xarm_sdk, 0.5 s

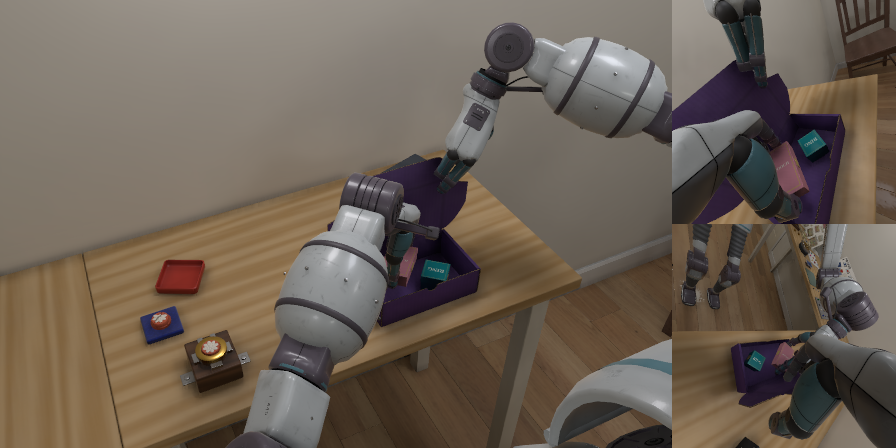R 806 -106 1011, 40 4 -91, -58 79 -22, 37, tips 21 19 153, 21 97 155, 9 54 93. L 743 38 889, 0 0 -100, -72 69 0, 57, tips 21 -9 153, 22 -118 156, 9 -56 79. Base. Camera -22 488 1716, 71 -30 -64, -41 -91 -3
right.set_servo_cartesian([805.8, -105.7, 1010.9, -166.6, 20.0, -138.9])
right.set_gripper_position(263)
right.move_thumb(21.0, 18.5, 153.3)
right.move_index(21.1, 97.5, 154.8)
right.move_middle(8.5, 54.1, 92.9)
left.set_servo_cartesian([743.0, 37.9, 888.9, -180.0, 0.2, -133.6])
left.set_gripper_position(407)
left.move_thumb(21.4, -9.5, 153.1)
left.move_index(22.1, -117.8, 156.1)
left.move_middle(8.8, -55.8, 78.8)
base.move(0.0, 0.0, 0.0)

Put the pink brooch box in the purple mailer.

right.set_servo_cartesian([806.1, -105.5, 1010.9, -166.6, 20.0, -138.9])
right.set_gripper_position(262)
right.move_thumb(21.0, 18.6, 153.4)
right.move_index(21.4, 97.6, 154.8)
right.move_middle(8.5, 54.0, 92.5)
left.set_servo_cartesian([744.2, 38.5, 837.9, -179.8, 0.2, -133.6])
left.set_gripper_position(295)
left.move_thumb(22.4, -25.5, 153.1)
left.move_index(21.1, -111.8, 157.1)
left.move_middle(8.8, -55.9, 78.8)
base.move(0.1, 0.0, 0.0)
